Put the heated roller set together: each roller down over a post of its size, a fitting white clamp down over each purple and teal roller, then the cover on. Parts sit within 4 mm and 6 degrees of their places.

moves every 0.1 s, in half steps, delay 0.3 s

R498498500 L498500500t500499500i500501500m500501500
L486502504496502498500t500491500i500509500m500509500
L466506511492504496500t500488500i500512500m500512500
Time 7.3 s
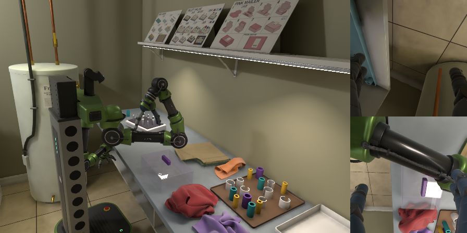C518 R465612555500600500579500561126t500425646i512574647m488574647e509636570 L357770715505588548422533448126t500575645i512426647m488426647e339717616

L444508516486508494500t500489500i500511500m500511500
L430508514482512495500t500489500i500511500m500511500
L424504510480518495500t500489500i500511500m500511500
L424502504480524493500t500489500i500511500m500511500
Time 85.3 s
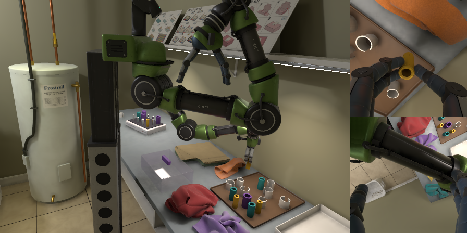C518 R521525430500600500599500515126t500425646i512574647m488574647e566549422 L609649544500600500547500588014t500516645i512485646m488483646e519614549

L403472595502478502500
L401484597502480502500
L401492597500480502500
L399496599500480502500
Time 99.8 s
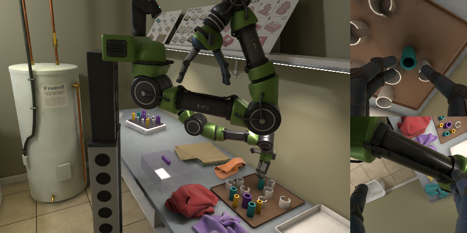C518 R521525430500600500599500515126t500425646i512574647m488574647e566549423 L621659516500600500565500576038t500528645i512473646m488473647e529600536

L498508502t500495500m500505500
Lt500495500i500504500m500505500
Lt500495500i500504500m500505500
Lt500495500i500504500m500505500
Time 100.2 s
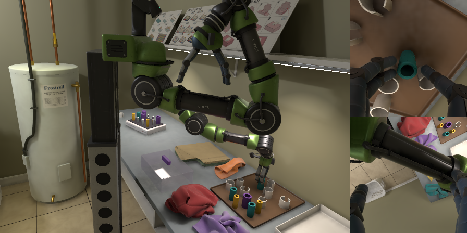C518 R521525430500600500599500515126t500425646i512574647m488574647e566549423 L621665516500600501565500576036t500527645i512474646m488474647e530599536

L496498502t500497500i500504500
Lt500497499i500501500m500503499
Lt500493498i500504499m500506498
Lt500491496i500505498m500507497
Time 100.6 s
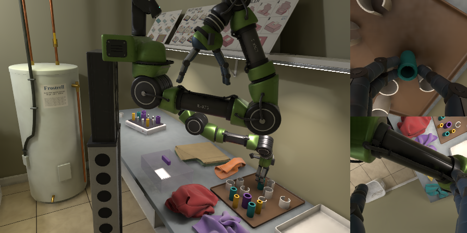C518 R521525430500600500599500515126t500425646i512574647m488574647e566549423 L621666517500600501565500576025t500521646i512479646m488479647e530599536

Lt500492497
L496488502t500491497i500506498m500509497
L496470504t500493498m500508498
L490442508
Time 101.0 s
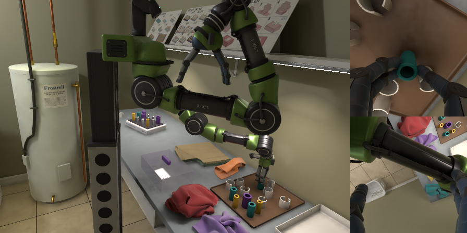C518 R521525430500600500599500515126t500425646i512574647m488574647e566549423 L621666517500600501565500576022t500519645i512480646m488480647e530600536

L483412519
L465396535500498500500
L448394554500494500500t500492497i500507498m500509497
L430408570500488500500t500490497m500510497
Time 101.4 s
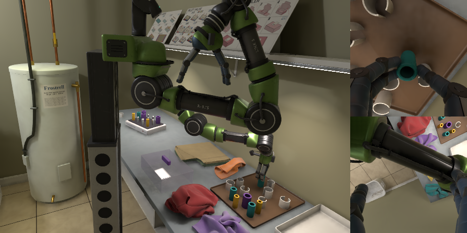C518 R521525430500600500599500515126t500425646i512574647m488574647e566549423 L621660517500600501565500576022t500519645i512480646m488480647e529601536

L418428584500482502500t500489497i500508498m500511497
L411448593500478502500
L405466599500476502500
L401478601500478502500
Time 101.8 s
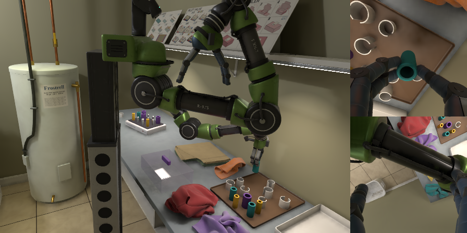C518 R521525430500600500599500515126t500425646i512574647m488574647e566549423 L612643526501600500562499579022t500519645i512480646m488480646e523609541

L401488603500478502500
L401492603500480502500t500491497i500507498m500510497
L401496603502480502500m500509497
L401496603502480502500t500492497i500506498
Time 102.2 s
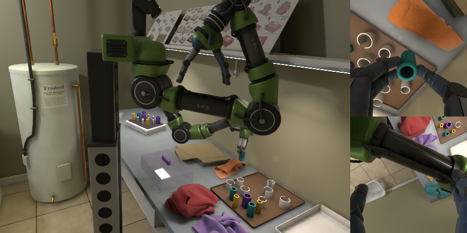C518 R521525430500600500599500515126t500425646i512574647m488574647e566549422 L596637542501600500551500586022t500519645i512481646m488480647e513618549

L401496603502480502500
L401494603500480502500
L401494603500480502500
L401496603500480502500
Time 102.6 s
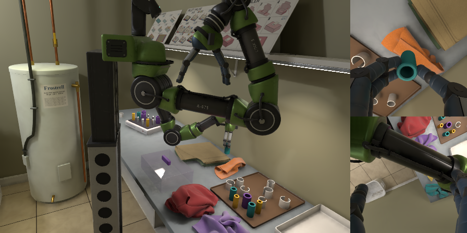C518 R521525430500600500599500515126t500425646i512574647m488574647e566549422 L579636560501600500540500592022t500519645i512481646m488480647e501626556

L401496603502480502500t500490497i500507498m500510497
L401496603502480502500
L401496603502478500500
L401496603500478500500
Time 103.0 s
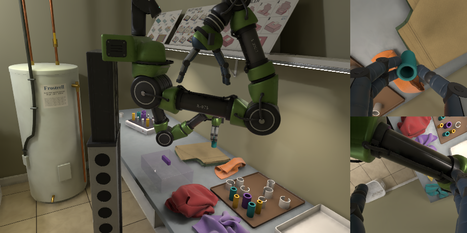C518 R521525430500600500599500515126t500425646i512574647m488574647e566549422 L562635577500600500529500596022t500519645i512481646m488480647e489631563

L401496603500480500500
L401496603502480502500
L401496603502480502500
L401496603502480502500
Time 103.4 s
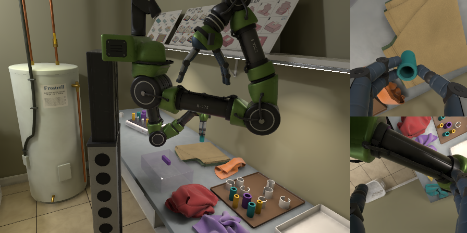C518 R521525431500600500599500515126t500425646i512574647m488574647e566549422 L546634594501600500517500599022t500519645i512481646m488480647e478633566

L401496603502480500500
L401496603502480500500
L401496603502480502500
L401494603502480502500
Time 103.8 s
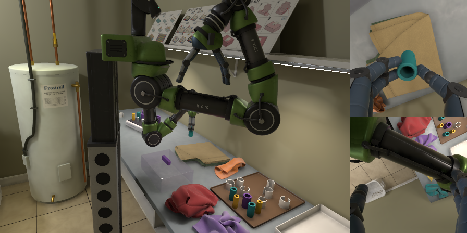C518 R521525431500600500599500515126t500425646i512574647m488574647e566549422 L529634612500600500506500600022t500519645i512481646m488480647e469634567

L401494603502480502500
L401494605502480500500
L401496605502480500500
L401496605502478500500
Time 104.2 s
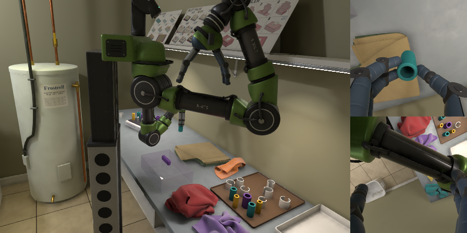C518 R521525431500600500599500515126t500425646i512574647m488574647e566549422 L512633629500600500494500600022t500519645i512481646m488480647e466635567

L401496603502478502500
L401496603502480502500
L399496603502480502500
L399496603500480500500
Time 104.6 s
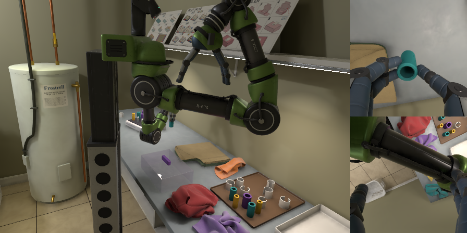C518 R521525431500600500599500515126t500425646i512574647m488574647e566549423 L495632646501600500482500598022t500519645i512481646m488480647e467634572

L399494605500480500500
L399494605502480502500
L399494603502480502500
L401496603502480502500
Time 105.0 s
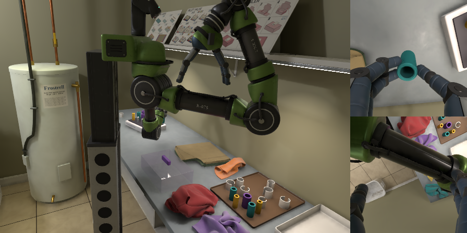C518 R521525431500600500599500515126t500425646i512574647m488574647e566549423 L478631663500600500470501595022t500519645i512481646m488480647e467633582

L401496603502480500500
L401498603502480500500
L399500601502478500500
L399504601502478500500
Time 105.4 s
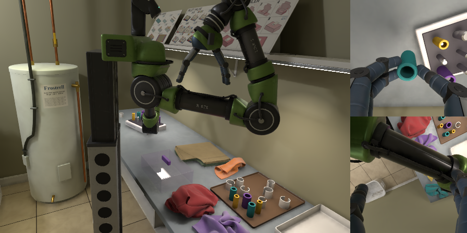C518 R521525431500600500599500515126t500425646i512574647m488574647e566549423 L462631681500600499459501591022t500519645i512481646m488480647e465629596

L401508601502480502500
L403514601502482502500
L405520597502484502500
L416522584502486500500
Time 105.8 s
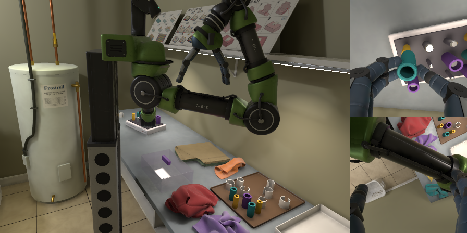C518 R521525431500600500599500515126t500425646i512574647m488574647e566549423 L445631698501600500448501586022t500519645i512481646m488480647e459623610

L434520564502490500500
L457512541
L477506521
hold
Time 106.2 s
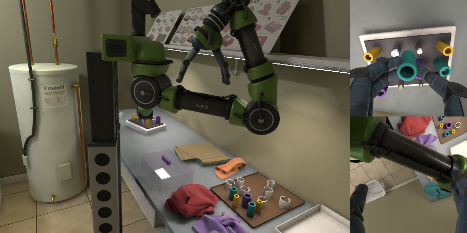C518 R521525431500600500599500515126t500425646i512574647m488574647e566549423 L430634714500600499441501581022t500519645i512481646m488480647e453615621

Lt500495499i500504499m500507498
hold
hold
hold
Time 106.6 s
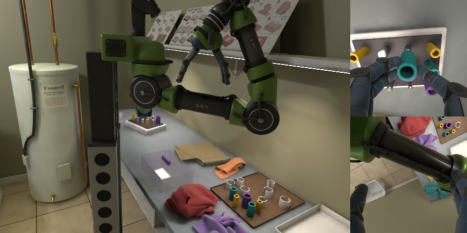C518 R521525431500600500599500515126t500425646i512574647m488574647e566549423 L426636718500600500440500580022t500519645i512481646m488480647e451612625

hold
L500498496
L500498494500498500500
Lm500506498
Li500503499
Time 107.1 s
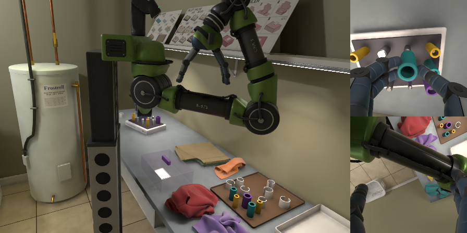C518 R521525431500600500599500515126t500425646i512574647m488574647e566549423 L426636718500600500440500580023t500520645i512481646m488481647e451612625

L498498498
hold
L498500498
L498514498
L498530498500502500500
L496540498
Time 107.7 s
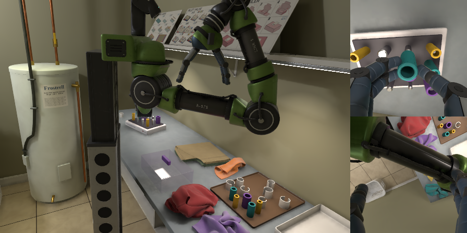C518 R521525431500600500599500515126t500425646i512574647m488574647e566549423 L426636718500600500439500579023t500520645i512481646m488481647e451612625

L498540498
L498544498
L500550498
L500554498
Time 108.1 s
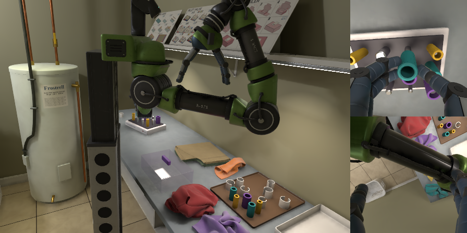C518 R521525431500600500599500515126t500425646i512574647m488574647e566549423 L426640718500600500440500580023t500520645i512481646m488481647e451613624

L500550498
L498536498
L498522498
L498510498
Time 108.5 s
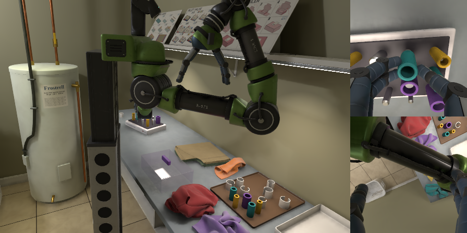C518 R521525431500600500599500515126t500425646i512574647m488574647e566549423 L426649718500600500440500580023t500520645i512481646m488481647e452615622

hold
hold
Lt500496499m500505499
L498494498t500499500i500501500m500502500
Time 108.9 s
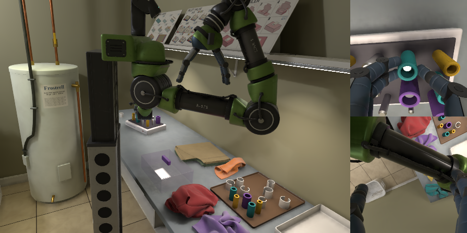C518 R521525431500600500599500515126t500425646i512574647m488574647e566549423 L426654718500600500440500580023t500520645i512481646m488480647e452615621

L498480498t500501500i500499500m500499500
L502462494t500502500i500498500m500498500
L517440479t500503500i500496500m500497500
L537432457500504500500t500499500i500500499m500500499
L562446430500512500500t500504500i500496500m500496500
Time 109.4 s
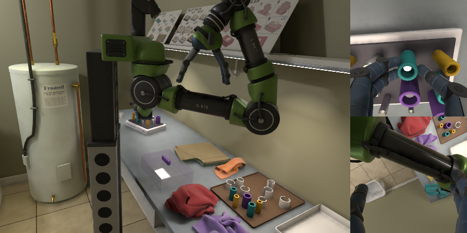C518 R521525431500600500599500515126t500425646i512574647m488574647e566549423 L426653718500600500440500580024t500521646i512480646m488480647e452615621

L579470410500518500500t500505500i500496500m500495500
L591490399500520500500i500495501
L593500395498520498500
L593504395498520498500
